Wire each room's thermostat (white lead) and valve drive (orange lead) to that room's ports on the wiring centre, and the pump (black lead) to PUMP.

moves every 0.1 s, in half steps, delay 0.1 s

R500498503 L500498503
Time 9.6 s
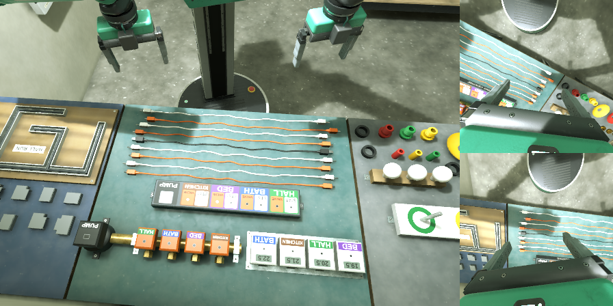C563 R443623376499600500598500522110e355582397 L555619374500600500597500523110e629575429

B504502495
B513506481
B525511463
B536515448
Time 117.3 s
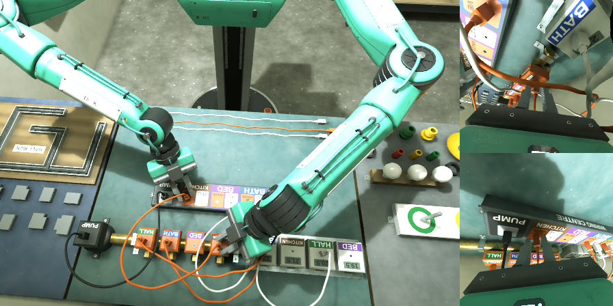C563 R469671304524582449590501544022e382585372 L496662271445581479535500406022e590599348

R484446537503496505500 L547428531501502493500
R482440542511492515500e495470512 L550422543502504483500e536432513
R482442542516488522500e508434509 L549436553504506474500
R481448540517484526500 L548460560506506468500
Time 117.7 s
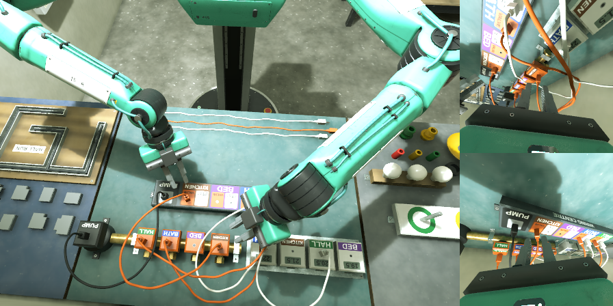C563 R466660311521585452589504546022e377578376 L505648277449584480534498406022e600589351

R483452535520482528497 L550484565506506466497
R484456534522482530500 L551496566506508466500
R481458537519482530500 L551502566506508466500e509462511
R479462543519482530500 L551502566506508466500e505462510
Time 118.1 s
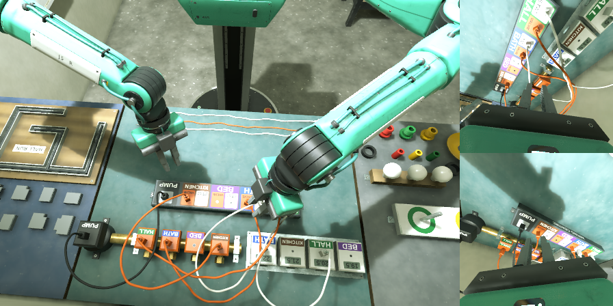C563 R462650319509594466581513558019e381563377 L515643289469594485529495404019e605577355

R475470547520484528500 L550502567505508464500e502462510
R472478550520484528500 L550502567505508464500e501466508
R471488554519482530500 L551500566506506466500e501470508
R471494554519482530500 L550500565506506466500e495472506
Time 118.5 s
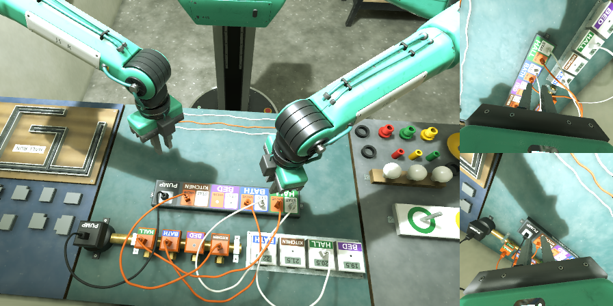C563 R457644328492598480569519570019e384555378 L526643303493599489522491403019e607569357

R471502554519484530500 L551500566506508466500e495472506
R472506553519484530500 L550498567506508466500e490472505
R472512553520484528500 L550498565506508466500
R472518550520482528500 L550498565506508466500
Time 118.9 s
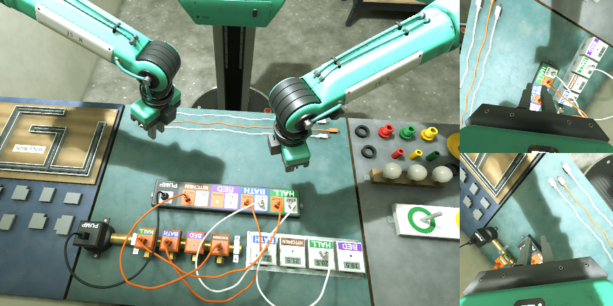C563 R451644340471595493553522582019e390551376 L538643318520598493514491401019e607561360

R473522546519482530500 L550500565506506466500
R475528544519482530500e544502474 L550502565505506464500
R478530544518484529500 L548510563505506464500
R477530541518484529500 L547518559506508466500e474492490
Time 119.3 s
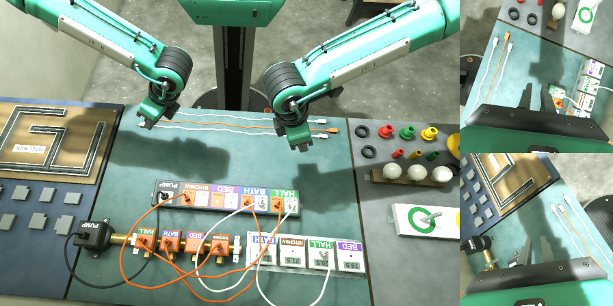C563 R446649349454589500539520590019e396551373 L547644330540591495507491401019e606558361

R476530540520482528500 L544530557506508466500e466500484
R476530540520482528500 L541536554506506466500e463510478
R476530540519482530500 L538540551505506467500e460518476
R478532537519484530500 L537540548505506467500
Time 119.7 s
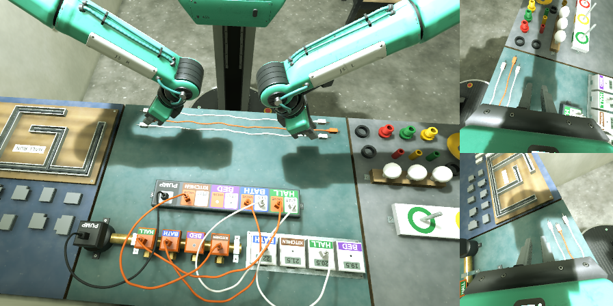C563 R441655357436577505523513596019e405554367 L556649341561579496500494400019e601557358

R481538537519484527500 L538546551505506467500
R481550534517484526500 L539560553505506470500
R484556528513488519500 L532568546504506477500
R490554521506494511500 L522568532503502487500
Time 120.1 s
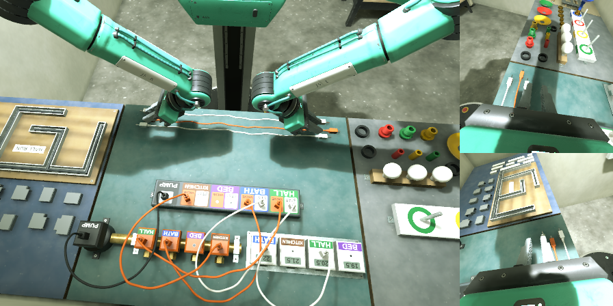C563 R436664365421562506509503600019e416562361 L565660352578563495494498400019e592565353

R495542515503498505500 L511558520501500496500
R496528507 L505540512
R498518506 L502524507500500500500
L502512504
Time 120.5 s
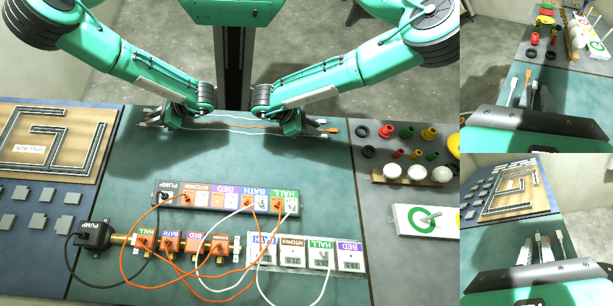C563 R435673367418557505506500600019e421571357 L568672356581558494493500400019e588575349

R500502503
hold
hold
hold
hold
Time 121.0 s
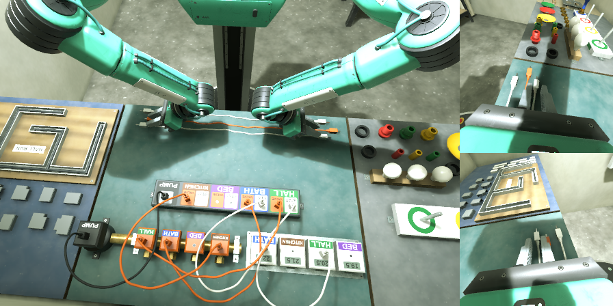C563 R435675368418557506506500600019e421573357 L568674357581558495493500400019e588576349

hold
L499500502
hold
L499498502
hold
L499498502
R499500502
R499504502 L499504502e491500498
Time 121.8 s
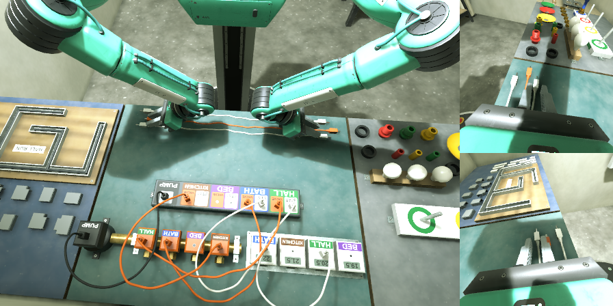C563 R435675368418557506506500600019e421573357 L568674357581558495493500400019e588576349

R497512500 L500510500
R496518499498502499500 L501518498498502499500
R494524500e487526497 L501522498
R490522502e477534499 L507520501
